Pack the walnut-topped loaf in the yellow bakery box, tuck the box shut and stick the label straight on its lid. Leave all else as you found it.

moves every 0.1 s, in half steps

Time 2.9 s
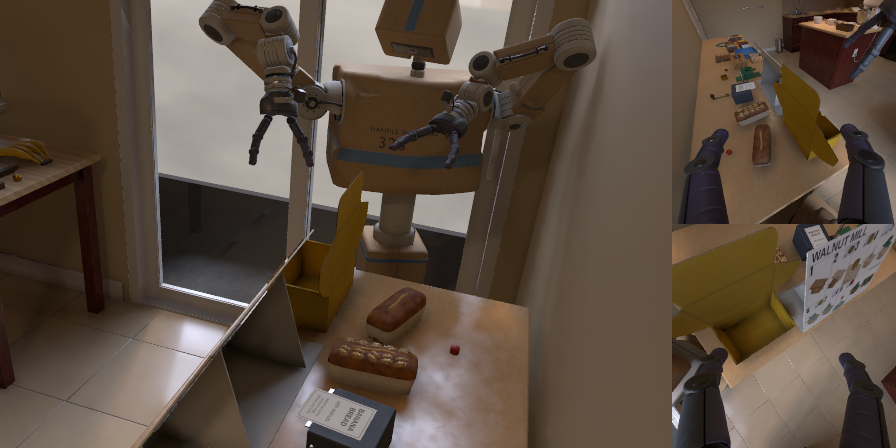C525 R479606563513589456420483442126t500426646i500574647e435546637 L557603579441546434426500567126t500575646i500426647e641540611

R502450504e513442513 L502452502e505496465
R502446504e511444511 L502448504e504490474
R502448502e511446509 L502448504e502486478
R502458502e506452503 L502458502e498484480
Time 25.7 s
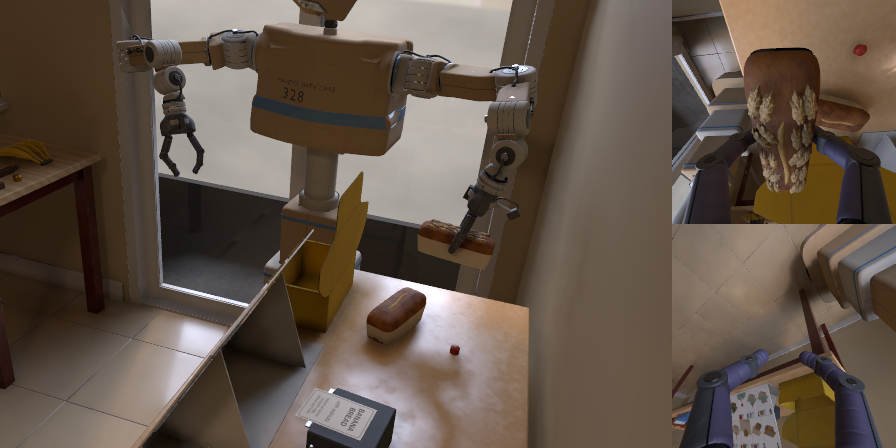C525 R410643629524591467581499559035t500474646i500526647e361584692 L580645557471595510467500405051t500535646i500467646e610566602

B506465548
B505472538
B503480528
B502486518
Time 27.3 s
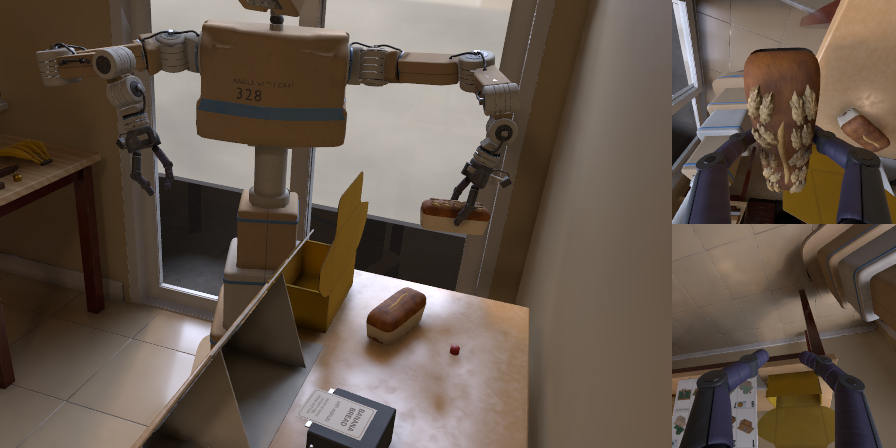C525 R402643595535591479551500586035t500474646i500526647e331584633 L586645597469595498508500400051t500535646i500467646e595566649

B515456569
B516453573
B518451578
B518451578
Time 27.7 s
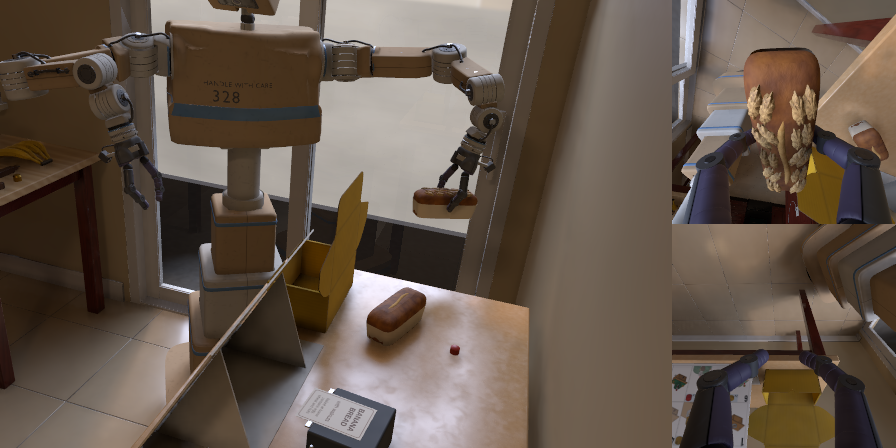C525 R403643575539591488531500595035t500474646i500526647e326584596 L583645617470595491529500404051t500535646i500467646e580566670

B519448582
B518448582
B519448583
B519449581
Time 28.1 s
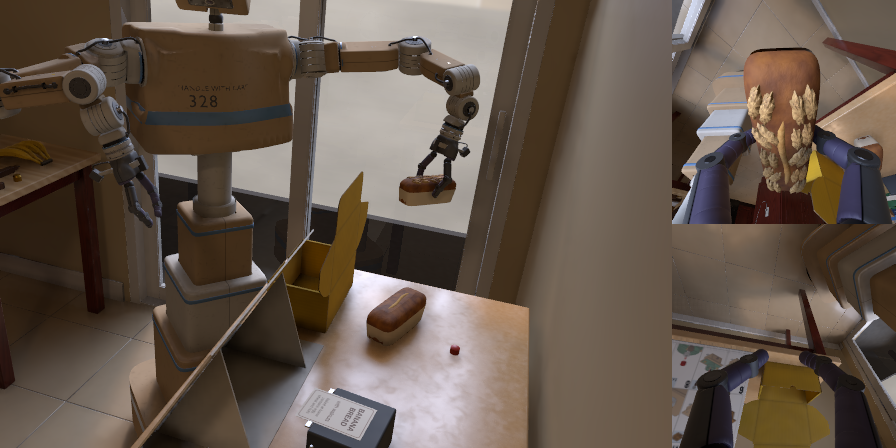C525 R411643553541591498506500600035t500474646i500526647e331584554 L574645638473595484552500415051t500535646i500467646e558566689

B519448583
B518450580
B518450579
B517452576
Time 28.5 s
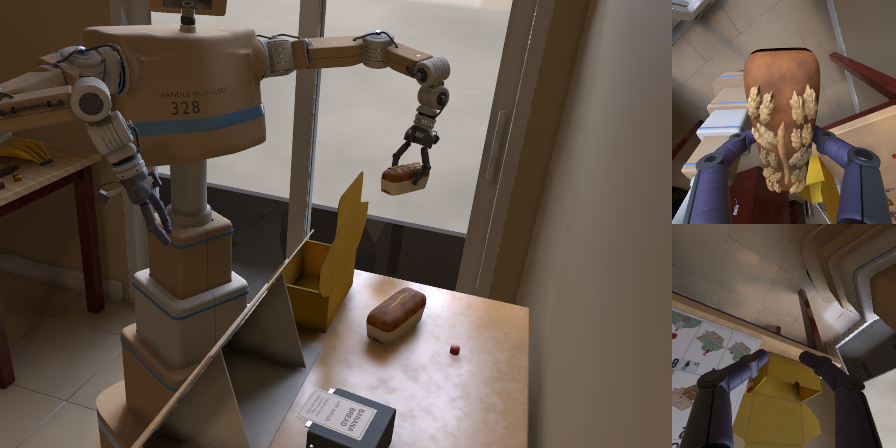C525 R423643534540591508481500598035t500474646i500526647e345584515 L560645657478595478572500430051t500535646i500467646e532566702

B516453575
B515455571
B515458566
B514461562
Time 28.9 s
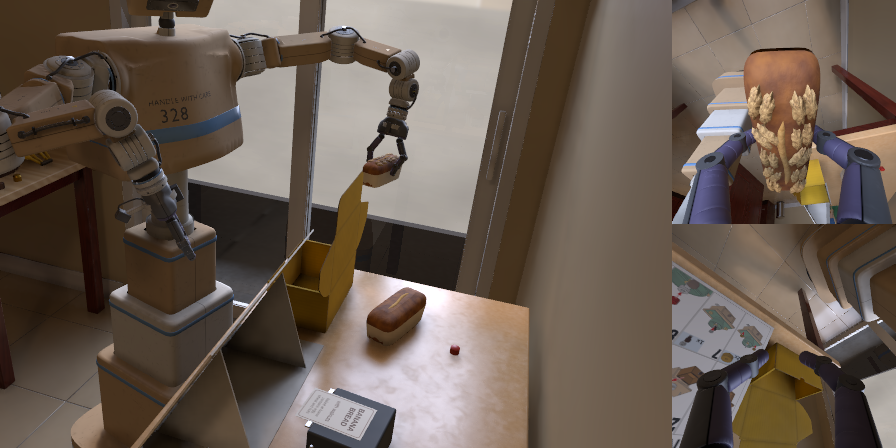C525 R438643520537591516460500592035t500474646i500526647e366584485 L545645670484595473585500448051t500535646i500467646e507566709

B512465556
B510468550
B509471545
B508476539
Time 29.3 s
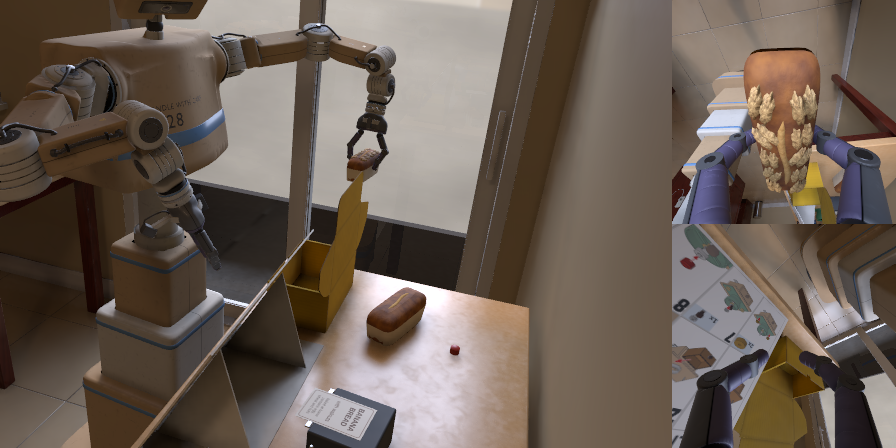C525 R451643512534591522446500584035t500474646i500526647e385583466 L532645678488595471592500462051t500535646i500467646e489566709

B506480531
B505484525
B504488518
B502493511
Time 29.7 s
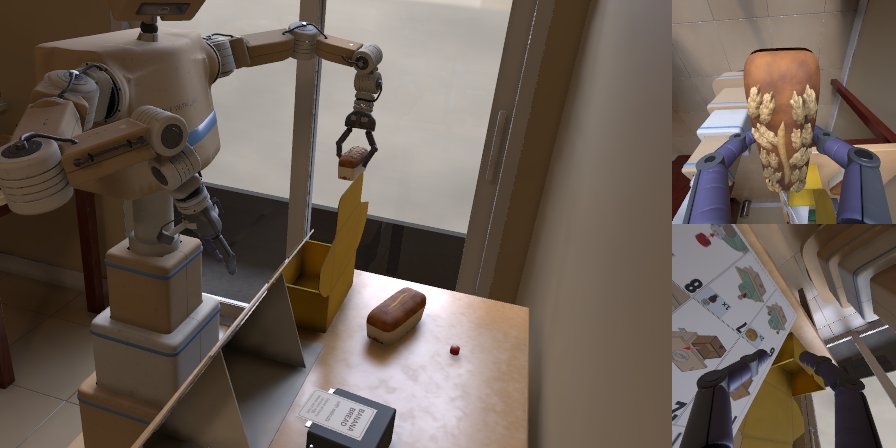C525 R457643509532591525440500580035t500474646i500526647e395583458 L525645680490595470595500469051t500535646i500467646e480566709

hold
hold
hold
hold
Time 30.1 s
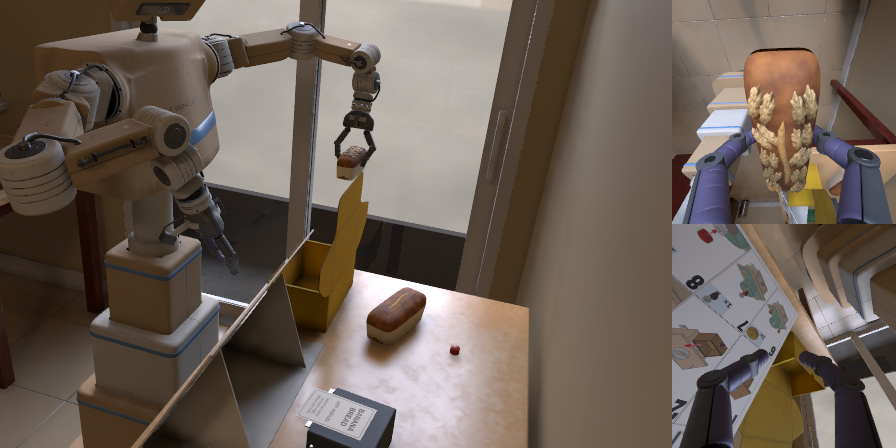C525 R458643509532591525439500579035t500474646i500526647e396583457 L524645681490595470595500470051t500535646i500467646e479566709

hold
hold
hold
hold
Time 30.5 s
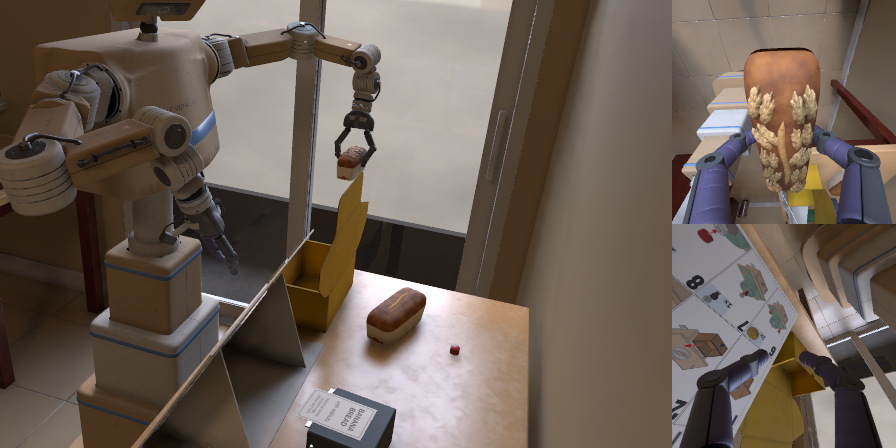C525 R458643509532591525439500579035t500474646i500526647e396583457 L524645681490595470595500470051t500535646i500467646e479566709

R514502521498492496500e533498509
R532506545495484494500e560494515
R548508562493476493500e581488525
R555510573493472491500e587484532
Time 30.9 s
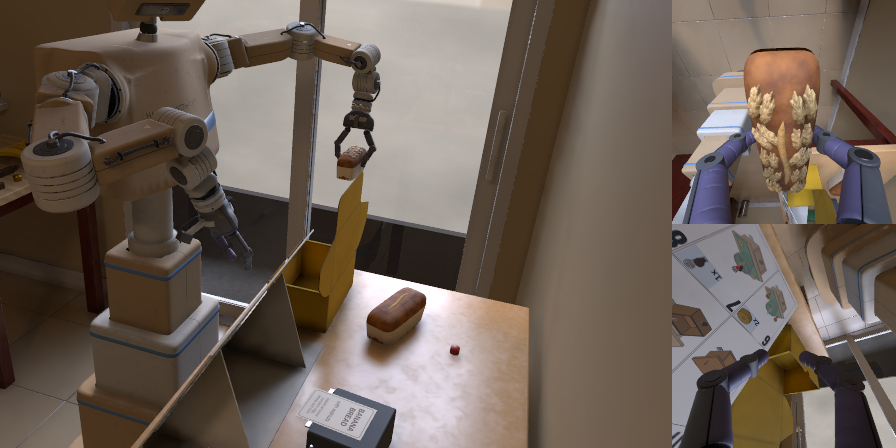C525 R464645517532591526431504572035t500474646i500526647e407582460 L524645681490595470595500470051t500535646i500467646e479565709

R557510579493472489500e590488542
R557510577493472489500e587494551
R557510579493470489500
R557510577493470489500
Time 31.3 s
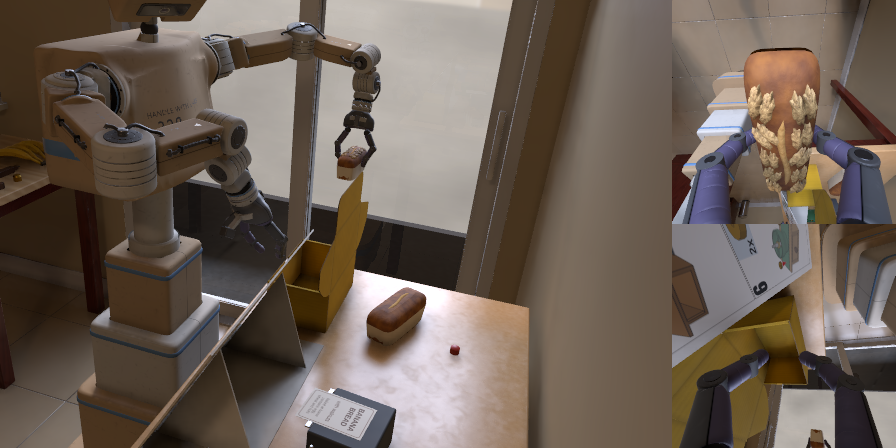C525 R478648535533590528417513554035t500474646i500526647e426581471 L524645681490595470595500470051t500535646i500467646e479566709

R557512577493472491500
R555514577493472491500
R553518572495476490500
R550524562497482490500
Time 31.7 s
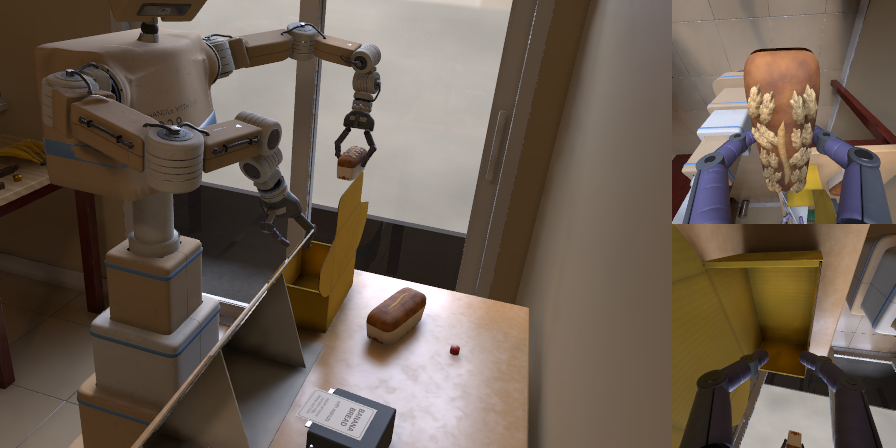C525 R491652552532590530409521535035t500474646i500526647e440583486 L525645681490595470595500470051t500535646i500467646e479566709

R543530550497488494500
R536536541498492496500
R533540535
R533542531
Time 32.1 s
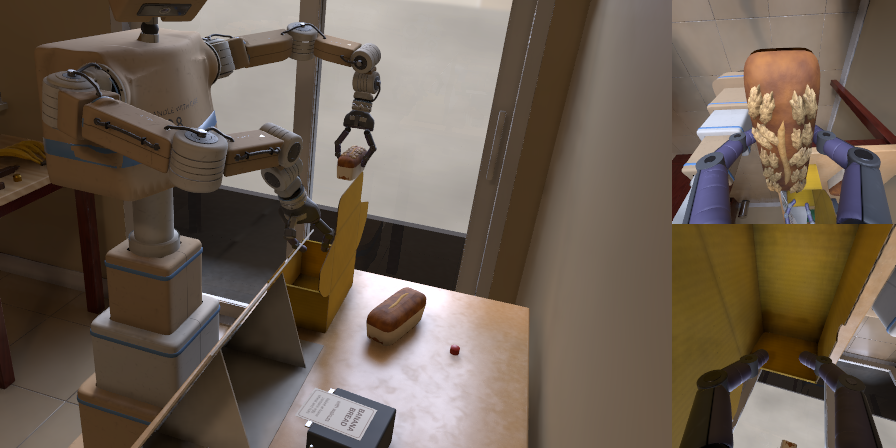C525 R501660563532590531407524528035t500474646i500526647e446587498 L525645681490595470595500470051t500535646i500467646e479566709

R531544529
R529544530
R523532528
R517520529
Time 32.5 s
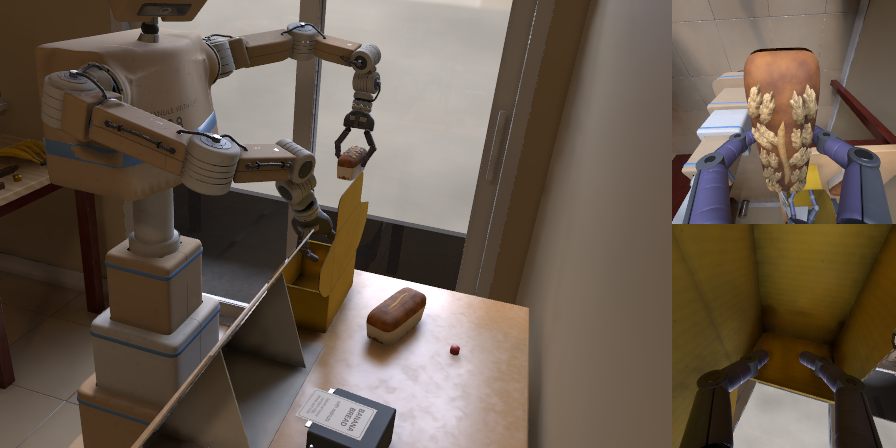C525 R508669569533589531407524528035t500474646i500526647e449592508 L525645681490595470595500470051t500535646i500467646e479566709

R511508529
R507500530
R507498532
R507498532
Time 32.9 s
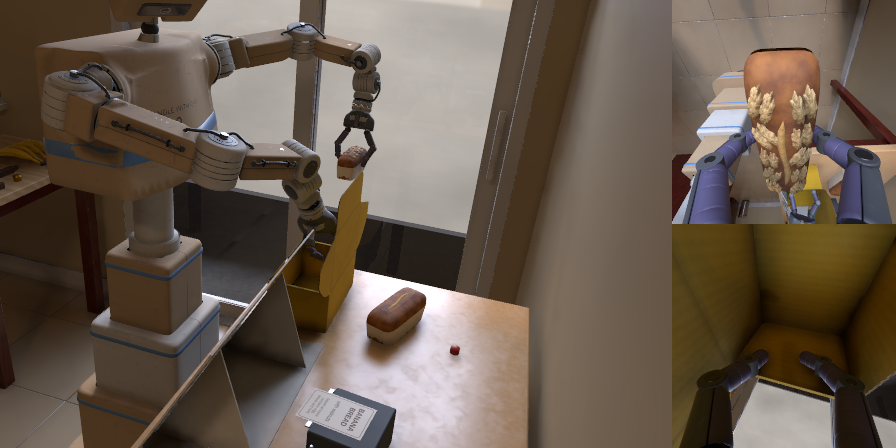C525 R510671576533589531407524528035t500474646i500526647e451593516 L525645681490595470595500470051t500535646i500467646e479566709

R505496532
R504496528 L495494494
R506496528 L491494469e504492496
R504494522 L485492439e507490489
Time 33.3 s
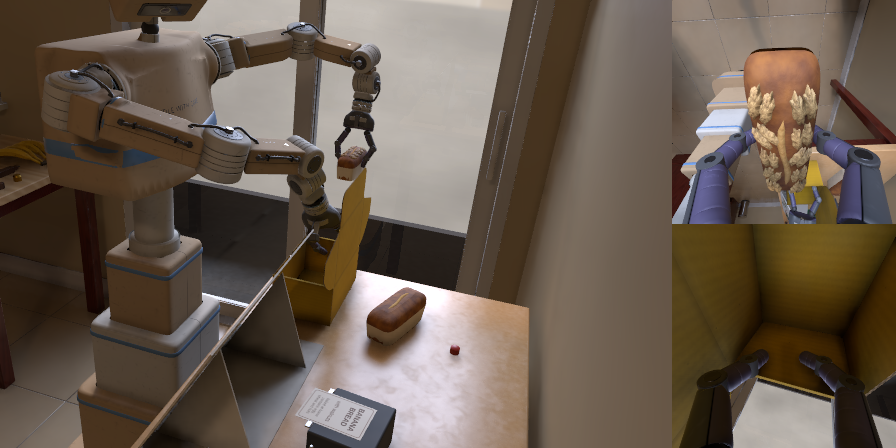C525 R513671583533589531407524528035t500474646i500526647e452593524 L524645679490595470595500470051t500535646i500467646e478565709

R492478501 L478490414e509496489
R482460479 L477490398e516500480
R479450470502500500500 L476490392e523500470
R477446468504498500500 L476490392e527498463
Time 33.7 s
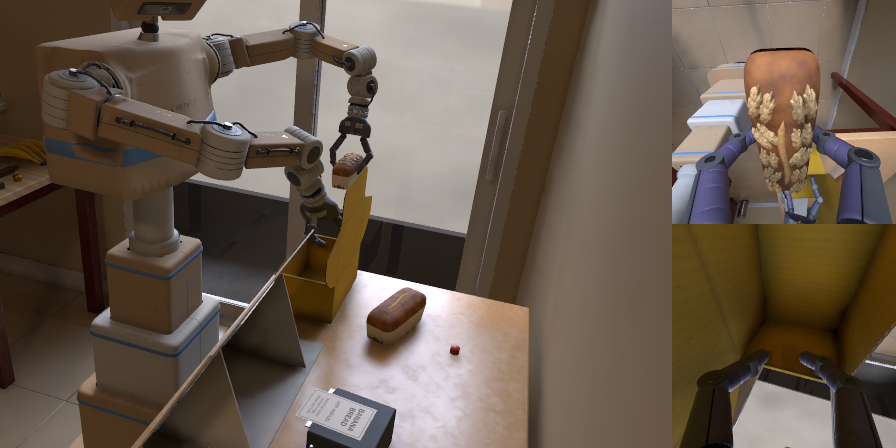C525 R510664581533589531407525529035t500474646i500526647e452589519 L520644658491595471595500470051t500535646i500467646e481564705

R475432464508498501500 L476492392e530498455
R470420460512498501500 L476492392e532498449
R466412459514498503500 L477492394e533502441
R464412459514496503500 L477494394e532502435
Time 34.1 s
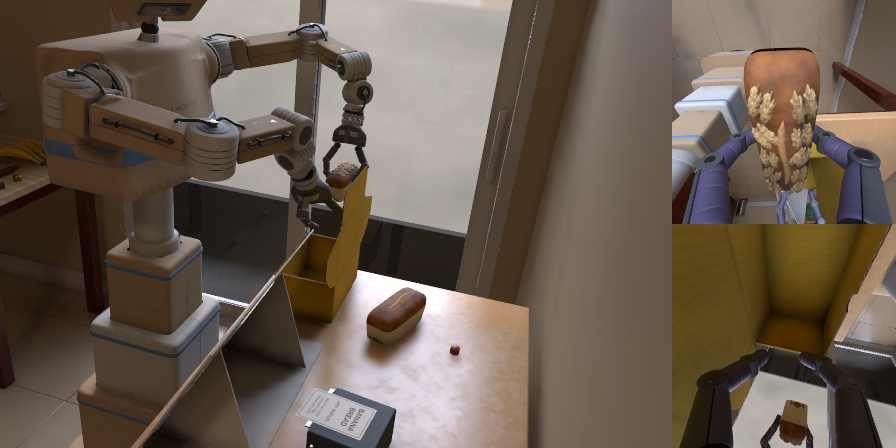C525 R505647573533586538407522529035t500474646i500526647e449584503 L516644634490595471595501470051t500535646i500467646e488564695

R466410457516496503500 L477496394e530498431
R466410457516496503500 L477498396e528502425
R464408457516496503500 L479498393e527514417
R468410457516496503500 L479500395e522514414
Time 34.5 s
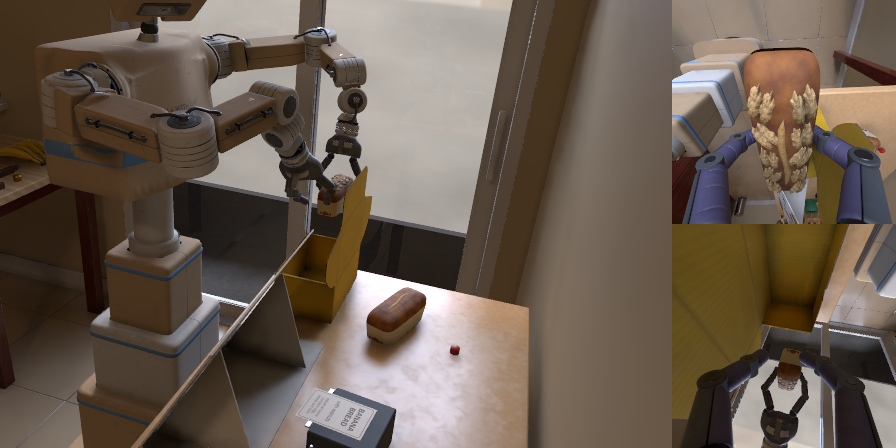C525 R498628564531581549406518530035t500474646i500526647e442577489 L511644610490595471595501470051t500535646i500467646e494565678

R478412454514496503500 L479502395e514506406
R490414453514498503500 L479504395500498498500
R520426450510498503500e484458483 L477504396
R552440449506498503500e501440510 L479502395
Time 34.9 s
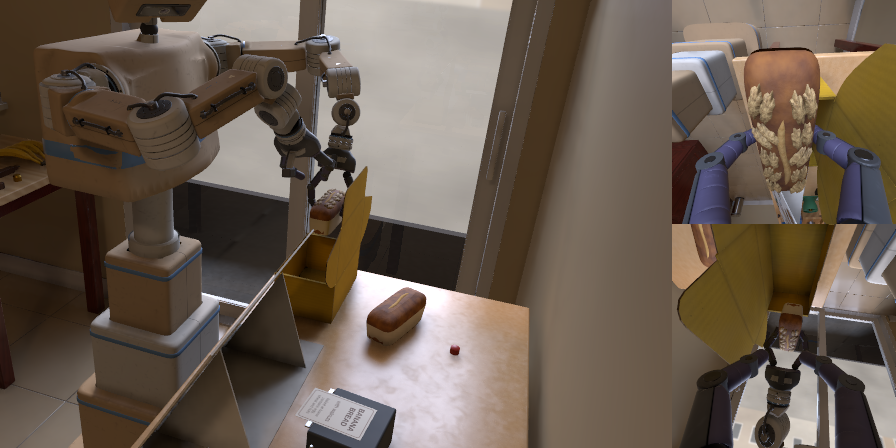C525 R497610553529577557406514530035t500474646i500526647e436569481 L507646587491595471596501471051t500535646i500467646e496566657

R570458456504498502500e515446529 L481504401
R575470463 L482504407
R560482473 L484502429
R539488483 L488500453
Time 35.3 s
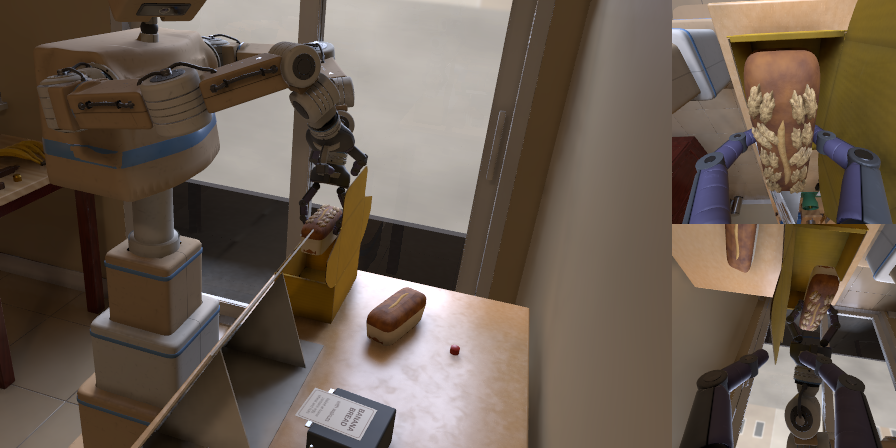C525 R512604544527576559405512529035t500474646i500526647e440559489 L503648567491595471596501471051t500535646i500467646e492568637

R518492494 L492496479
hold
R498498504 L498494504
hold
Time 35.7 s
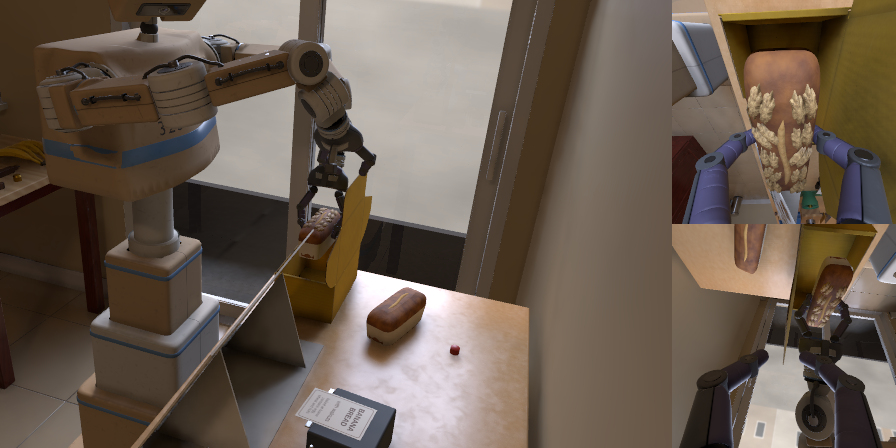C525 R515603543528576559405513529035t500474646i500526647e442557491 L503648563491595471596500471051t500535646i500467646e491568634

hold
hold
hold
R494498505 L497496506
R493498507 L497496508
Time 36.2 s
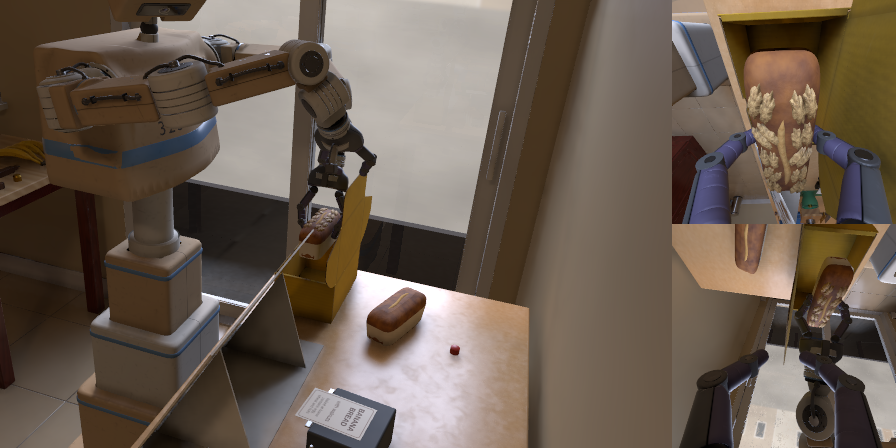C525 R515603543528576559405513529035t500474646i500526647e442557491 L503648564491595471596500471051t500535646i500467646e491568634

R495498507
hold
hold
R497516508t500502500i500497500 L498518502
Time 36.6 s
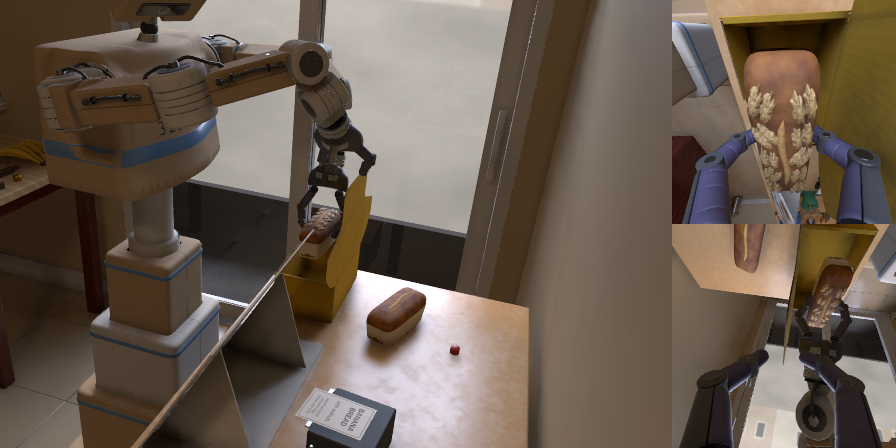C525 R515603544528576559405513529035t500474646i500526647e442557491 L503648564491595471596500471051t500535646i500467646e491568635

R499532514t500505500i500495500 L498540502
R501540516500500502500i500495500 L498550502
R503540516t500505500i500495500 L498550502
R501536514t500505500i500495500 L498550502
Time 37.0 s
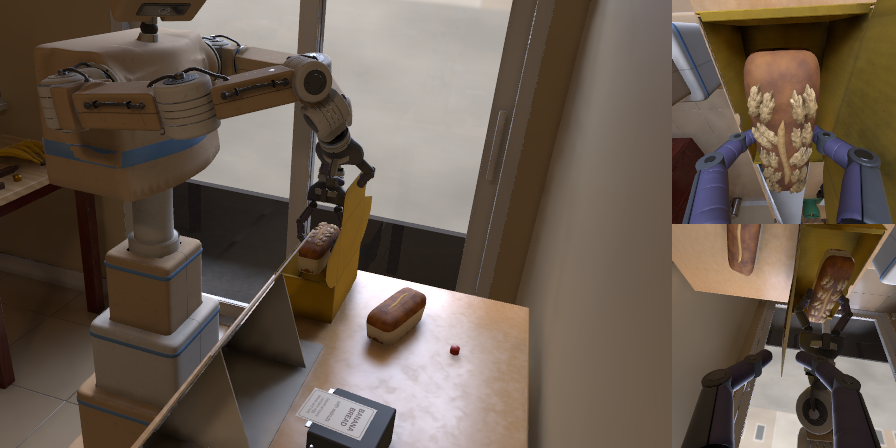C525 R516612546527576559405512529025t500479646i500521647e443563492 L503659564491595471596500471051t500535646i500467646e491575633

R499530512500500500500t500505500i500495500 L498548500
R499518508t500505500i500494500 L498550502
Rt500505500i500494500 L498544502
Rt500505500i500494500 L498532502
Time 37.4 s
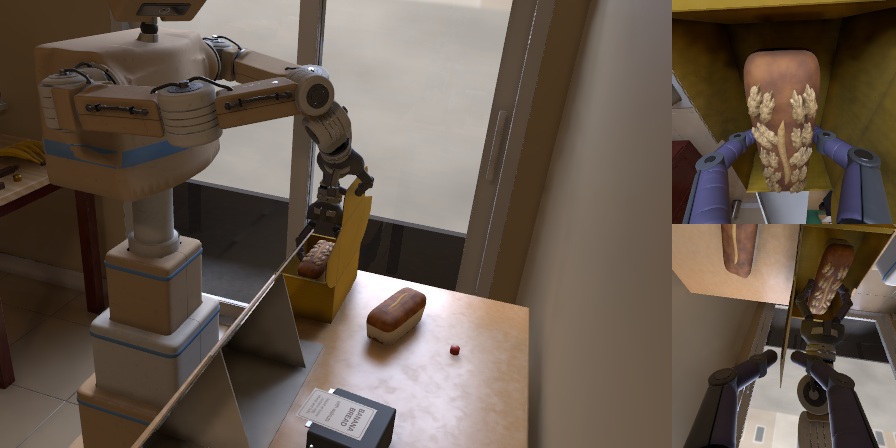C525 R517616547527576559405512529013t500485646i500515647e444565493 L503671563491595471596500471051t500535646i500467646e489582631

Rt500505500i500494500 L498524502
Rt500505500i500494500 L498520504
Rt500505500i500494500 L496518502
Rt500505500i500494500 L496516502
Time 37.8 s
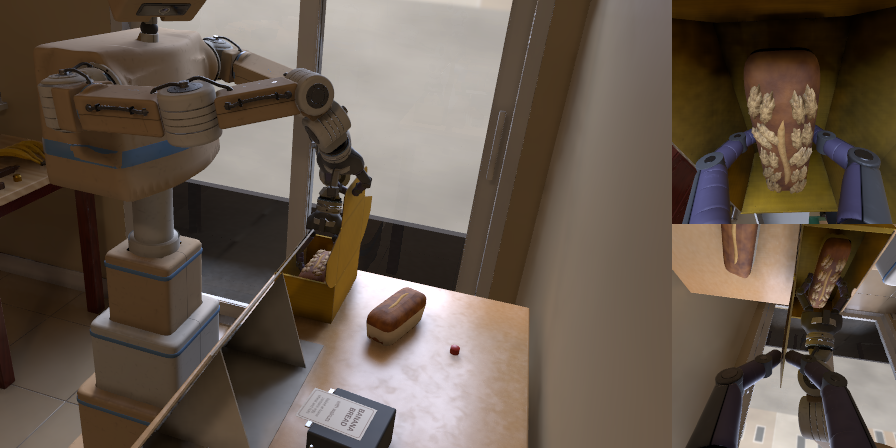C525 R517616547527576559405512529001t500491646i500508647e444565492 L503677563491595471596500471051t500535646i500467646e488586630

Rt500501500i500498499 L496514502
Rt500503498i500493496 L498508504
Rt500507496i500488494
hold
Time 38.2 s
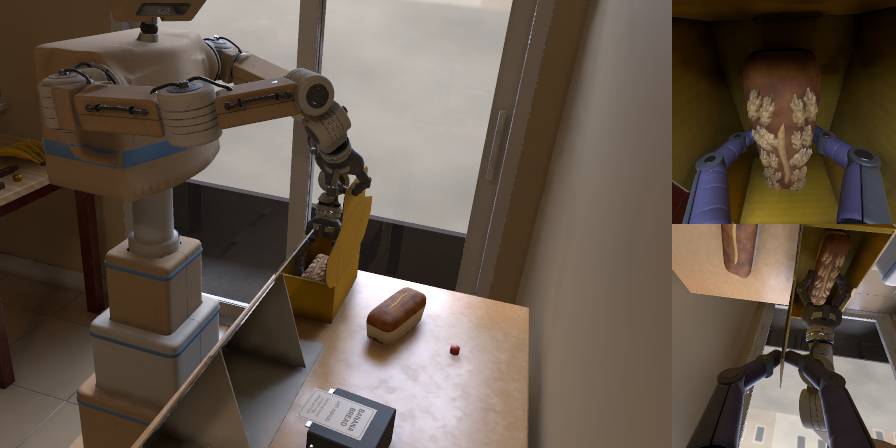C525 R517616547527576559405512529000t500492646i500507646e444565492 L503680563491595471596500471051t500535646i500467646e487588629

Rt500508497
Lt500494499i500509498
Rt500507497 L496496502t500498500i500503500
Lt500501500i500499500
Lt500503500i500497500
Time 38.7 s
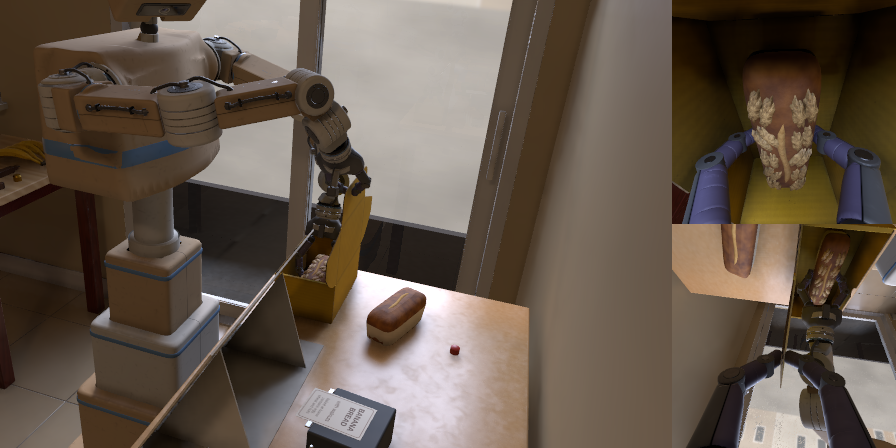C525 R517616547527576559405512529000t500492646i500506647e444565493 L503680563491595471596500471053t500536646i500466647e487588629

Lt500505500i500495500
Lt500510500i500489500
Lt500508500i500488499
Lt500505500i500489499
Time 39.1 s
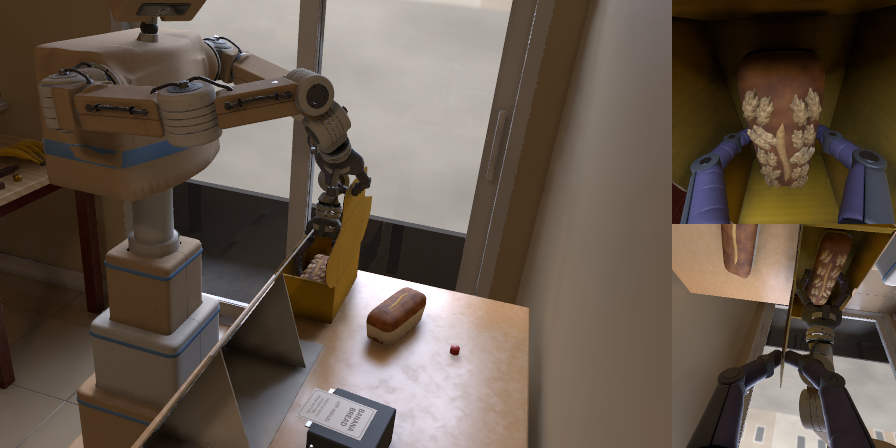C525 R517616547527576559405512529000t500492646i500506647e444565493 L503680563491595471596500471070t500544646i500458647e487588629

Lt500501500i500492499
hold
L496492504
L496468504i500498500
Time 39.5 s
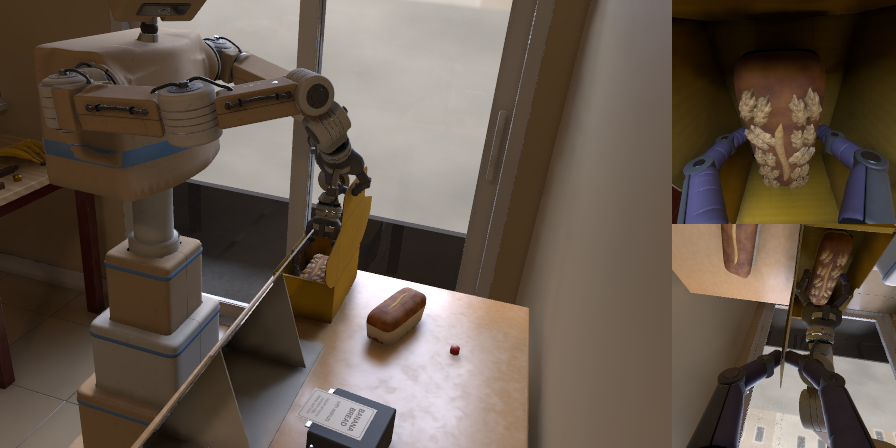C525 R517616547527576559405512529000t500492646i500506647e444565493 L503679563491595471596500471077t500545646i500452646e487588629

L496442504i500499500
L496422504i500501500
L497414506t500497500i500504500
L495414508t500493500i500510500
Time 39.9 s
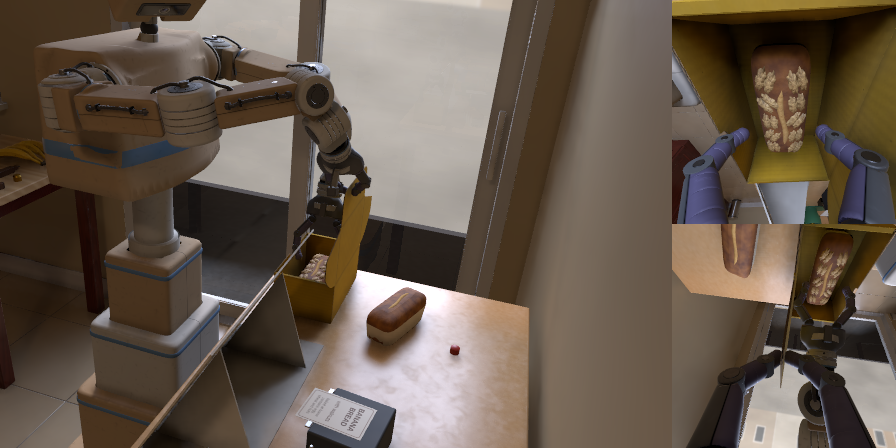C525 R517616547527576559405512529000t500492646i500506647e444565493 L503664564492595471596499471076t500545646i500452646e490579633

L495412512500496500500t500491500i500514500
L493414531498488500500t500502500i500501500
L491422553496482502500e518456569
L492424573496476502500
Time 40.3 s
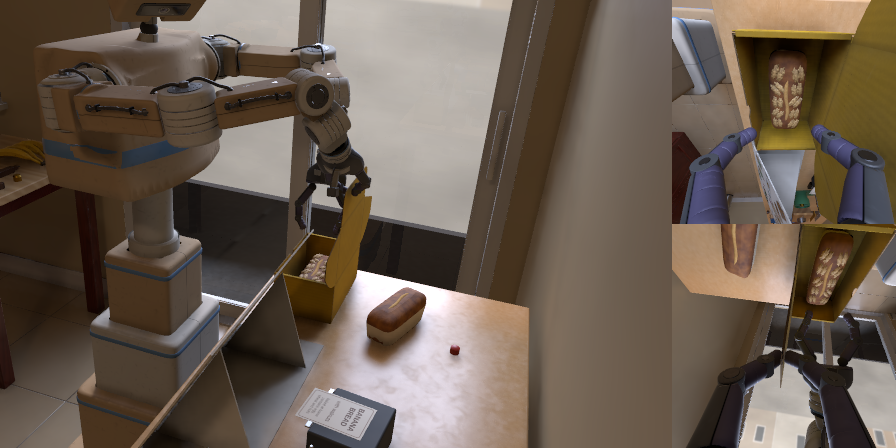C525 R517616547527576559405512529000t500492646i500507647e444565493 L502646570494595468598499479067t500542646i500459646e494568644

L491430581496472500500
L491432581494468501500t500501500
R494498505 L491432581494468503500
R488498505497500490500 L491430583496468502500e488462587
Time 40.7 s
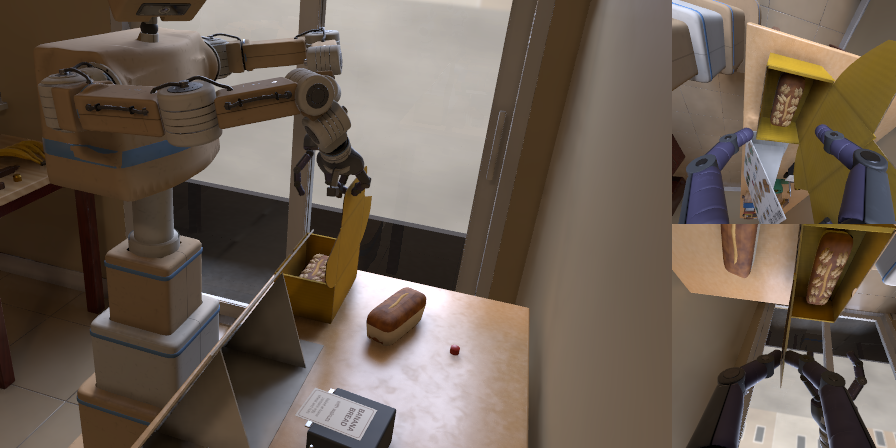C525 R517616548527576559405512529000t500492646i500506647e444565492 L501631587502593464600498502072t500545646i500456646e495561665

R480500506494500480500 L489432583496470502500e478452586
R474502506491500469500 L489434575496472502500e473458579
R471506509489500461500 L490438571496472502500e466458573
R469508509488500457500 L493452557496478502500e469466557
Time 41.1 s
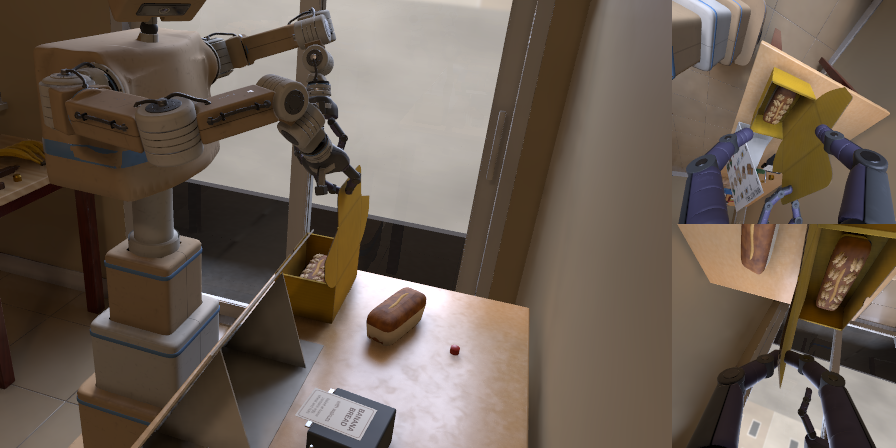C525 R513617549543572554410534527000t500492646i500506646e437572481 L500617604511592461597499524072t500545646i500456646e489551684

R469512509486500455500 L495466539498484502500e479480538
R471518509486500455500 L498482518e493494513
R471524509488500457500
R475528508488500457500t500509496i500492497 L498500500
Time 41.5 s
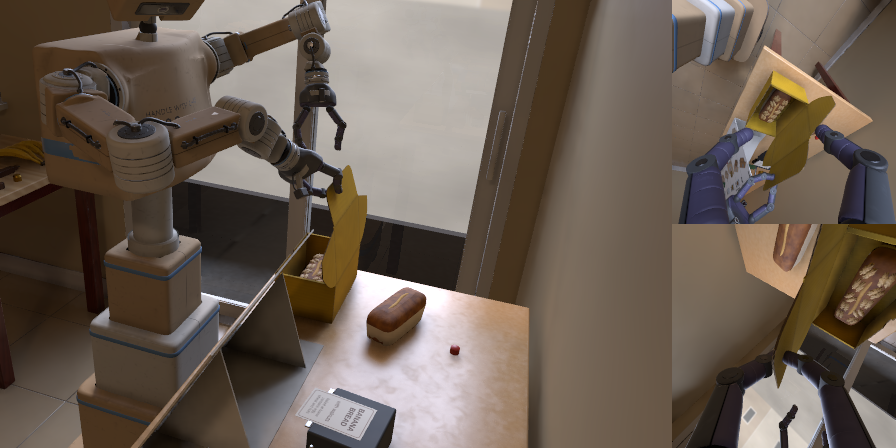C525 R507619551566558547427564523000t500490646i500504645e429580473 L499612609513591461595500531072t500545646i500456646e486549689

R477532508486498455500
R479534508486498455500i500495498
R481534508486500455500
R484534505486502455500
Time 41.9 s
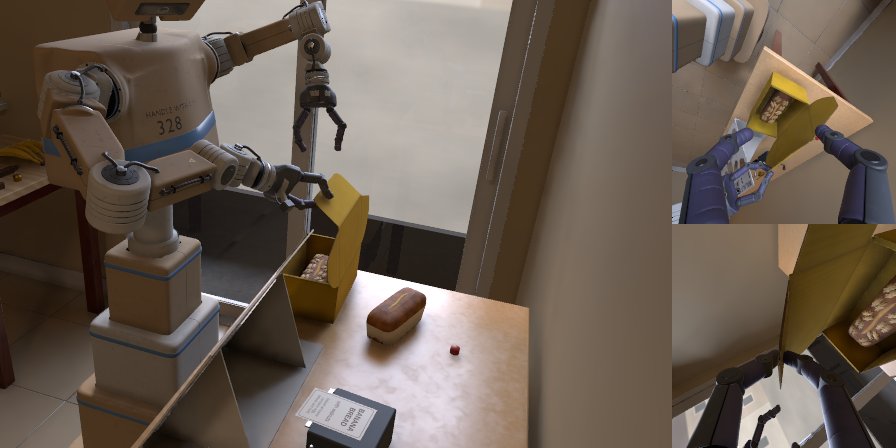C525 R503624552582538543452586515000t500491646i500505646e419597470 L499613609512591462595500531072t500545646i500456646e486549689

R488536503486502453500
R492536501486502453500
R496536500486502455500
R498534498486502457500
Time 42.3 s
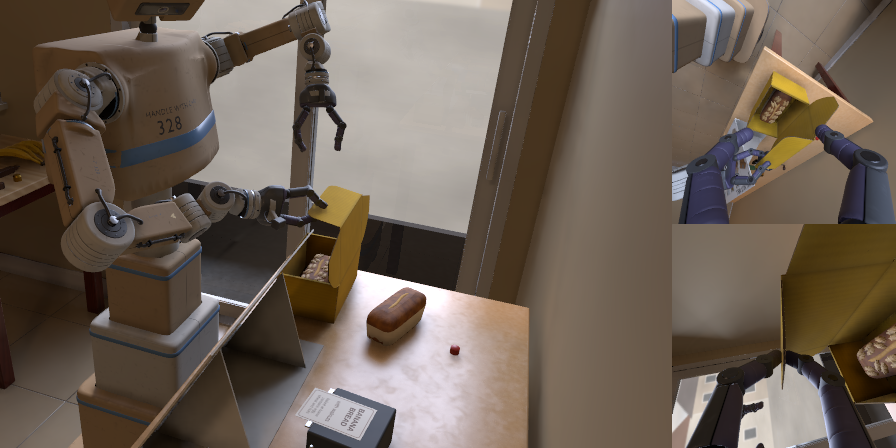C525 R502631553591514540483598505000t500491646i500505646e409617476 L499613609512591462595500531072t500545646i500456646e486549689

R500530498489502461500
R500522498491502469500e496530526
R498516498492502481500
R498508498495500490500
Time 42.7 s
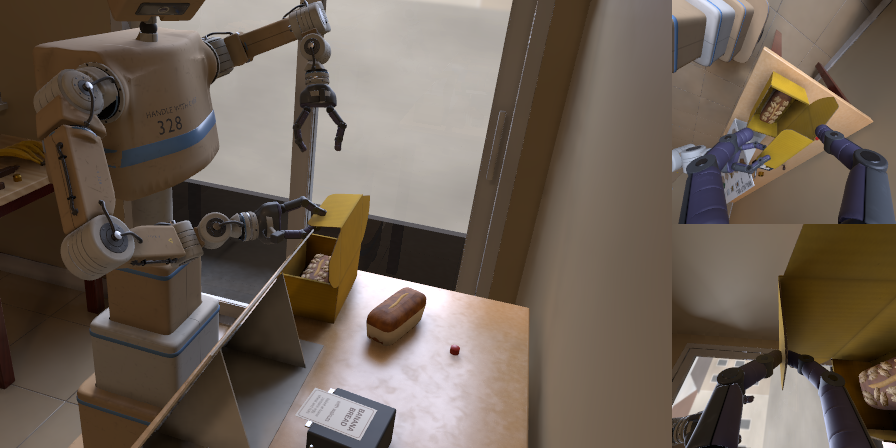C525 R502635552592496539505600499000t500491646i500506646e407624481 L500613609512591462595500531072t500545646i500456646e486549689

hold
hold
hold
hold
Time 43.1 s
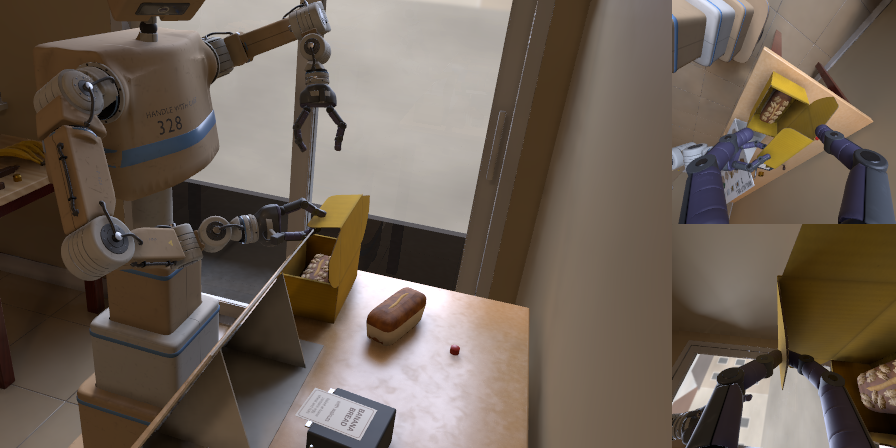C525 R502636553592495540506600498000t500492646i500506646e407625481 L499613609512591462595500531072t500545646i500456646e486549689

hold
L498496496
hold
hold
hold
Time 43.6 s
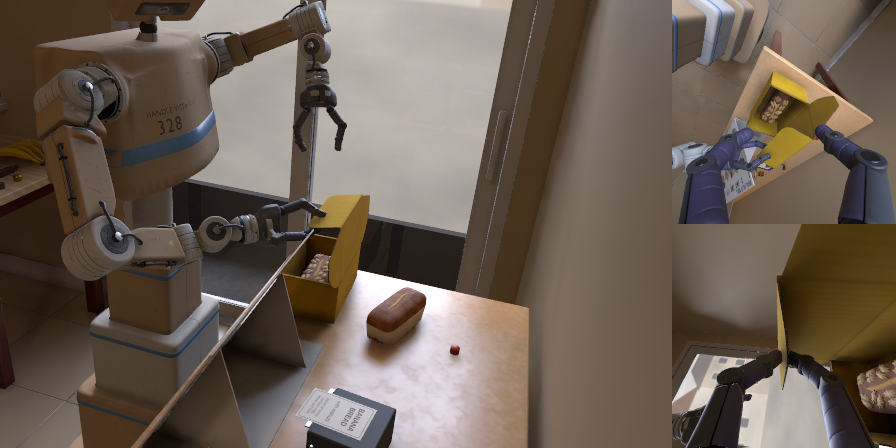C525 R502636552592495540506600498000t500492646i500506646e407625481 L500612609512591462595500531072t500545646i500456646e486549689

Rt500505498i500496499 L514496495502508496500t500488500i500512500
Rt500499500i500499500 L531494489501518494500
Rt500498500i500502500 L549500482503528492500t500488500i500512500
Rt500496500i500504500 L562508476503534488500t500488500i500512500
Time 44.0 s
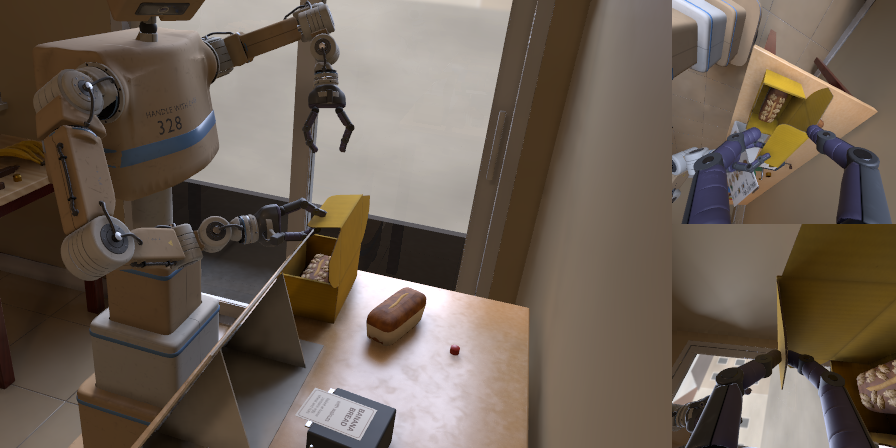C525 R502636552592495540506600498000t500489646i500506647e407625481 L506612607511592461598496518051t500533646i500466646e488549686

Rt500491500i500512500 L572524474503538486500t500489500i500512500
Rt500486499i500515500 L576538473503540484500t500497499i500505499
Rt500487499i500512500 L568550476503536484500t500496500i500503500
R496496500t500491498 L556552479503530486500t500497500i500503500
